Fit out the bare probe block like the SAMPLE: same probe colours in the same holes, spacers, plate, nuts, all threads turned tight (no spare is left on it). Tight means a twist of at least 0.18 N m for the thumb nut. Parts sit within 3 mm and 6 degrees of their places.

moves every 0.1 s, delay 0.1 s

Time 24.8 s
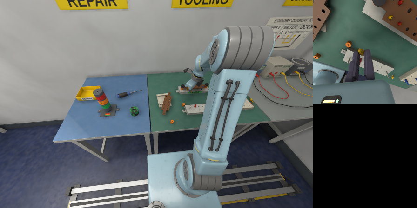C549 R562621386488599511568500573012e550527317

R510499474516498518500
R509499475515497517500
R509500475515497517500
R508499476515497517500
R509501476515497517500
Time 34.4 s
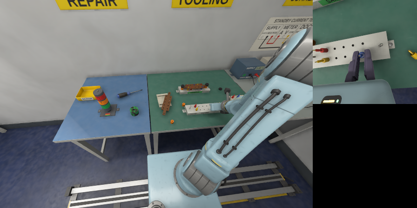C549 R599635363493576564599500512012e575525301

R500506500
R500506500
R500505500
R500505500
R500506500
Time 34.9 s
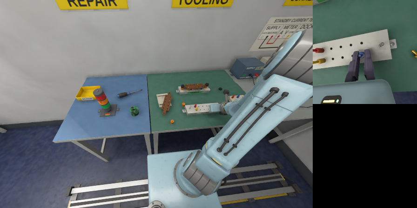C549 R599637363493576564599500512012e576526303

R500504500
hold
hold
R500500500500500500510
R500500500500500500504
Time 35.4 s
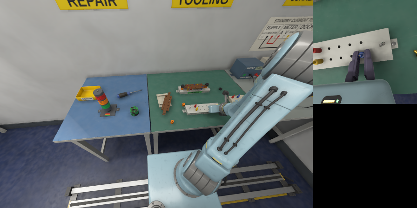C549 R599639363493576564599500512012e577527305

hold
R501499500
R501494500
R501481500
R505471502500501500500
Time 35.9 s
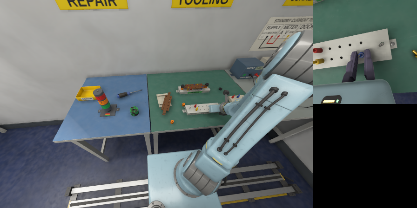C549 R599637363492576564599500512016e577526304

R520470506500503500500
R535477512500506500504
R546489515500508501500
R550498516500508501506
R551501516500509500500
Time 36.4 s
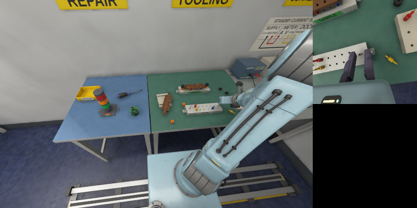C549 R616626368498576564600500502021e575524300

R549500516500509499500
R548500516500508499500
R542501514500507500503
R532501511500506500500
R521500507500504500500
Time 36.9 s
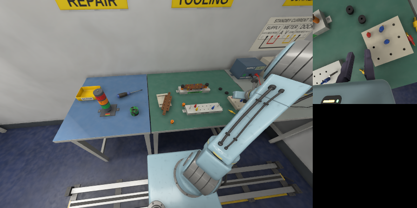C549 R641626377508577564599500488025e585532309

R510499503
R502500501
hold
hold
R501510508
R502521517
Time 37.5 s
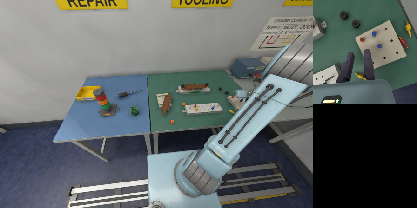C549 R644626378509577563599500485025e587534312

R502525521e515516514
R502522518
R503518514
R501515512500500500484
R500507506
